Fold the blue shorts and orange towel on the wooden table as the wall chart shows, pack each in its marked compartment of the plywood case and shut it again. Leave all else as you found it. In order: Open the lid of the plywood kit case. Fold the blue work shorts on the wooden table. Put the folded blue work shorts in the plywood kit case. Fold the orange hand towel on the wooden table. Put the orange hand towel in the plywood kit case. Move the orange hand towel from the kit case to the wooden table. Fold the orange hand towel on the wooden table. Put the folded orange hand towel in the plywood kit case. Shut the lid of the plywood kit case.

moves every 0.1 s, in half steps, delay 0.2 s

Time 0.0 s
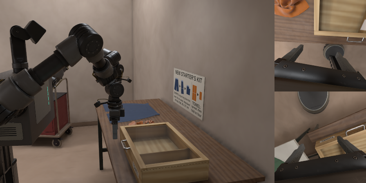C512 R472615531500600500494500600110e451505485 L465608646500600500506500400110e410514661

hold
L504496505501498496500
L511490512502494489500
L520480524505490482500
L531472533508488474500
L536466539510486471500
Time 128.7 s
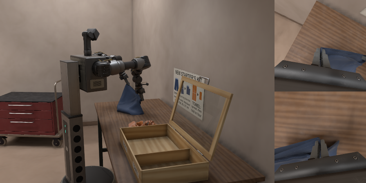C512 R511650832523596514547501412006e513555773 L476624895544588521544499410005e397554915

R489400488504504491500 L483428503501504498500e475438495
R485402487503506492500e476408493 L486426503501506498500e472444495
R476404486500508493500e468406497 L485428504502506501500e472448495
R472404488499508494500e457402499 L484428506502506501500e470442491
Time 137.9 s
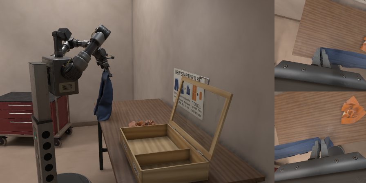C512 R442588792536593509524500403006e434495733 L424588868544589510523500403005e333515875

R566560514501500496500 L566560517502500497500
R567560512 L566560517501498496500
R567560512 L565560518e558538494
R567560512501500496500 L565562518502500497500e558538489
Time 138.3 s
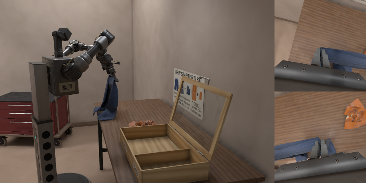C512 R455600795539592510524501403006e441504737 L437599871546588511523500403005e345523876

R564558513 L564560517503500495500e557540488
R555550509 L553550512
R540536506499502497500 L536536511
R522520500 L520520506
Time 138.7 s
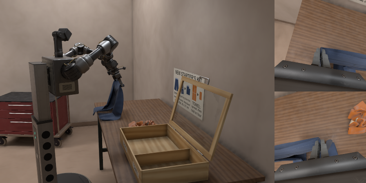C512 R467611798540591510524501403006e447514740 L450611874548587511523500403005e357530874

L507506505501500498500
L499500502
hold
R501500498
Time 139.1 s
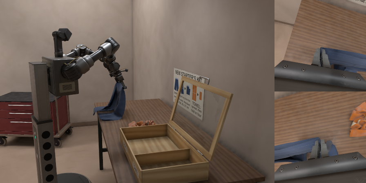C512 R471615799541591510523500403006e449518741 L453615875549587511523500403005e361534873

hold
R499500497 L499502502
R496500495 L494500501 B502500500
R495498494 L491500499 B503500500
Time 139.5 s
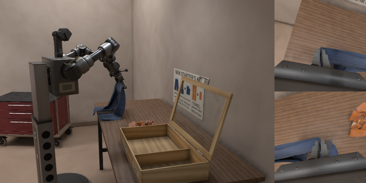C512 R471615799541591510523501403006e449518741 L453615875549587511523500403005e361534873

R495500494 L492500497 B504500500
R494502491 L492502497 B505500500
R491502489 L489502495 B506500500
R488500489 L486502493 B507500500
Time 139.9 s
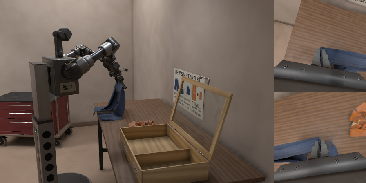C512 R471615799541590510523501403006e450518741 L453614874549587511523500403005e361534874

R485500487e493490500 L483500493 B508500500
R483500486 L483500493 B509500500
R483500486 L481502492 B510500500
R481500485 L481502489 B511500500
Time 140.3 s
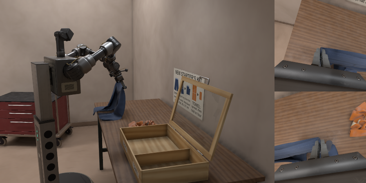C512 R471615799541590510523501403006e452517742 L453615874549587511523500403005e362534876

R480500484 L477500487 B512500500
R478502482 L477500487 B513500500
R476500481 L473500486e485490504 B514500500
R476500481 L473500486 B514500500
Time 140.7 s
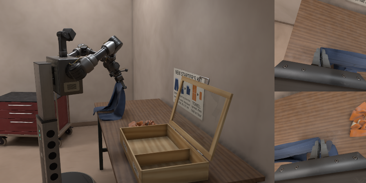C512 R471615799541590510523501403006e455515744 L453615874549587511523500403005e363533880

R475500480 L473500486 B515500501
R470502480 L470500484 B516500501
R470502480 L470502484 B516500500
R470500480 L470502484 B516500500
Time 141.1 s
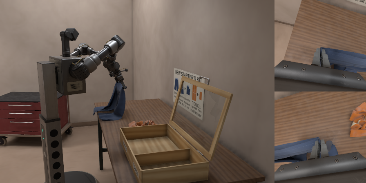C512 R471615799541590511523501403006e460514747 L453615875549587511523500403005e365532884

R470500477 L469500481 B516500500
R468500476 L468498480 B517500500
R470500477e486488503 L468500480 B517500500
R470500477 L468502483e484490501 B517500500
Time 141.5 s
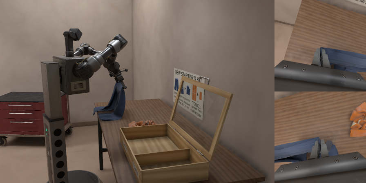C512 R471615799541590511523501403006e466512752 L453615875549586511523500403005e367531891

R469502478 L468502483 B517500500
R467500477 L466500482 B518500500
R467500477 L466502482 B518500500
R468500476 L468500480 B517500500
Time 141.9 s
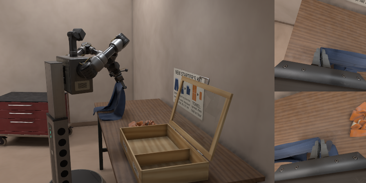C512 R471615799541590511523501403006e468510756 L453615875549586511523500403005e369530894

R470502477 L469502481 B517500500
R468500476 L468500483 B517500500
R469500478 L468500483 B516500500
R470502480 L470500484 B516500500
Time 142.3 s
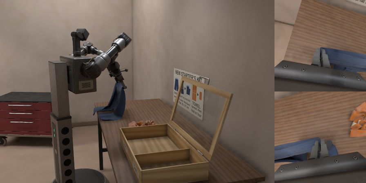C512 R471615799541590511523501403006e472509761 L453615875549586511523500403005e373529899

R470502480 L470500484 B516500501
R473500479 L473502483 B515500501
R473500479 L473502483e494488498 B514500500
R473500479 L474500485 B514500500
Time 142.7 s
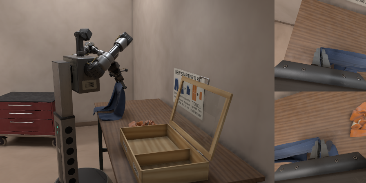C512 R471615800541590511524501403006e475508766 L453615875549586511523500403005e376529903

R475502480 L476500486 B513500500
R478502482e480492508 L476500486 B512500500
R479500485 L478500490 B511500500
R481500485 L480500491 B510500500
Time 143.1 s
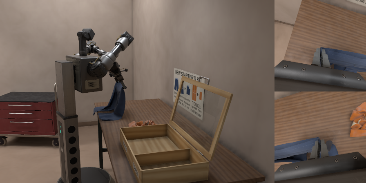C512 R471615799541590511524501403006e477507771 L453615875549586511523500403005e380527906

R481500485 L481500489 B510500500
R483500486 L482500490 B509500500
R486500488 L487500491 B508500500
R488502489 L489500495 B506500500
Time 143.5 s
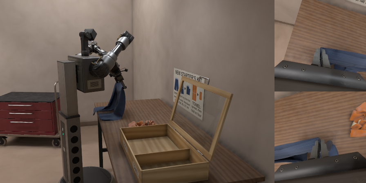C512 R471615800541590511524501403006e477505775 L453615875549586511523500403005e383526908

R490502490 L489500495 B505500500
R490500490 L491500496 B504500500
R493500493 L492500497 B503500500
R496500495
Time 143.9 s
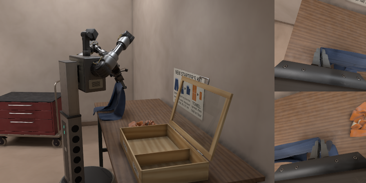C512 R471615800541590511524501403006e478505777 L453615875549587511523499403005e385526910

hold
R498500496
hold
hold
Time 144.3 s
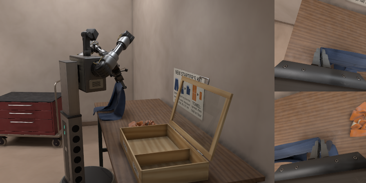C512 R471615799541590511524501403006e478505778 L453615875549587511523500403005e386526910

hold
R500500500500500500500 L500500500500500500500
hold
R506506499 L506506502
R519518501 L517518504
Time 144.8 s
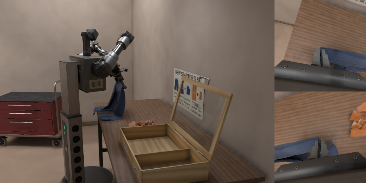C512 R471615800541590511524501403006e478505778 L453614875549586511523499403005e385526910

R535534505 L533534508
R552548509498500503500 L551548514
R561558510 L562558516
R565562511 L565562516
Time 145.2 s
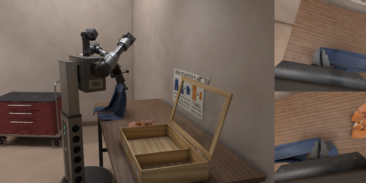C512 R475619801541590511524501403006e481508778 L457619876549587511523499403005e388528910

R564562510499500502500 L563560514
R562560512499502502500 L562560516e549546493
R561560510 L561560518
R562562512499500502500e544554486 L562560516
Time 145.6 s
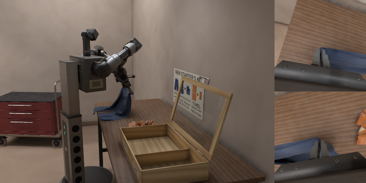C512 R489632804539591511523501403006e496523776 L471632879549587511523499403005e400541910

R564562510498500503500e550564476 L562560516
R565562511e555574470 L562560516
R564560510e556582465 L562560516
R565560511499500502500e547582467 L564560517
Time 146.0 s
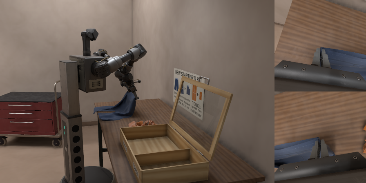C512 R500643806538592510523501403006e503531774 L482642882549587511523499403005e406547909

R564560510498500503500e543580462 L562560516
R566562509e538584463 L562562519
R565560508498500503500e528572471 L562560519502500501500
R566560509497500508500 L564558517
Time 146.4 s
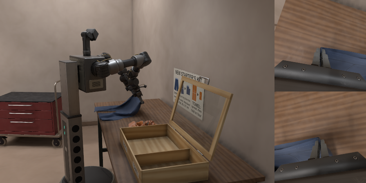C512 R512654809536593509523501403006e513547767 L494654885549587511523499403005e415557905

R565558511497500508500 L564556517501500503500
R568558511497500508500 L564556520
R568554511497500508500 L566552521501498503500
R571552510497500508500e504572488 L568554521
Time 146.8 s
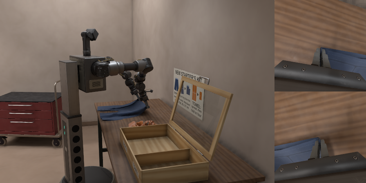C512 R525666812532595508524500403006e517560762 L507666888547588510523499403005e425567898

R565546508497500508500e501572488 L562546519
R554536503498502506500 L550534515
R537520503 L534518511503500499500
R517508500497500501500
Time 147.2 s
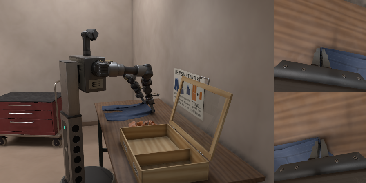C512 R538675815526596507524501403006e518572760 L520675891546588510523499403005e435578886

L501502506
R501502496
L499502504
hold
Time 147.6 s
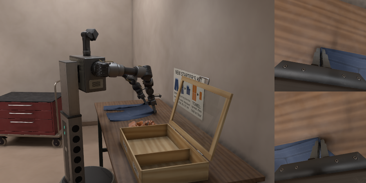C512 R541677816525597506524500403006e517575761 L523677891546588510523499403005e438582881

R502502494500500500527 L498502506502498501528
R501500491 L496500509
R504500488498500499540 L496498512502500501540
R502498489498500499536 L499498509501500498532
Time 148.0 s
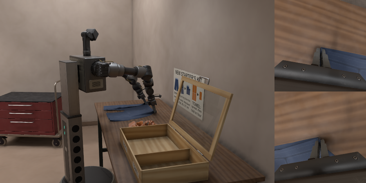C512 R541677816525597507524501403007e517575761 L523677892546588510523499403010e438582881

R502490489 L498490511
R501478488 L492474512500500500500
R497462483 L484452513
R492444477 L471436514
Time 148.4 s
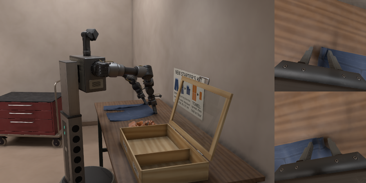C512 R542676813525597506524500403050e518574759 L522676894546588511524500403049e437582882

R487434474499502502500 L456428514501502503500
R478434472499502504500 L442430506500504507500
R467438470498504506500 L431438498498506511500
R459444467500504507500 L419446490498508513500
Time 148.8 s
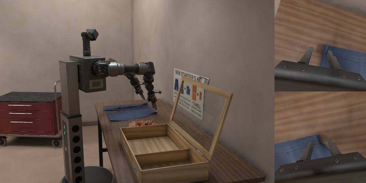C512 R540665809525597506523500403050e521566754 L516663897545589511523501403049e432572891

R453448470499506509500 L414450487498508513500
R448448469499506509500 L413450486498508513500e448442537
R446448470497506508500 L413452486498508513500e448446532
R444448469499506509500 L411452485498508513500e449448528
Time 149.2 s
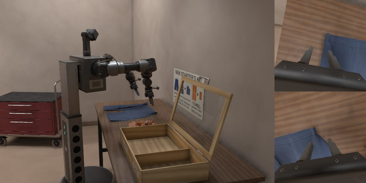C512 R532654803520598505520501402050e524558747 L500652895539592508518501402049e421560901

R444450469498506511500 L413452486498508513500e449454525
R446450470498504511500e498454482 L413452486497508515500e448452522
R446450470498504511500e494440488 L413452486497508515500e449452518
R446448470499506509500e492438487 L413452486498508513500e449454514
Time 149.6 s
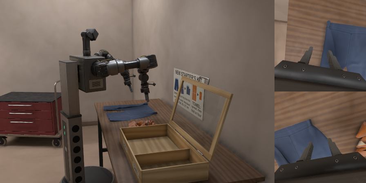C512 R519642796514599503516501401050e525548741 L480641892530595505511502401049e408547908

R444448469499506509500 L413450486498508513500
R444448469497506508500 L413452486498508513500
R446450470496506509500e491454484 L413452486497508515500
R446450470498506511500e484438484 L411452487497508515500
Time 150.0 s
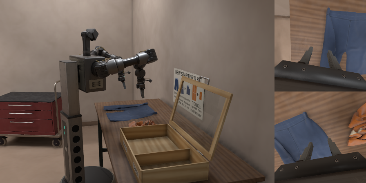C512 R510633790510599503512501401050e524539738 L465632889524597503506502400049e400540910

R446448470498506511500e484442481 L410450486498508513500
R444446469499506509500e484448477 L410450486498508513500
R449452472499504509500 L419454488498506513500
R459462479500504507500 L436464490499504512500
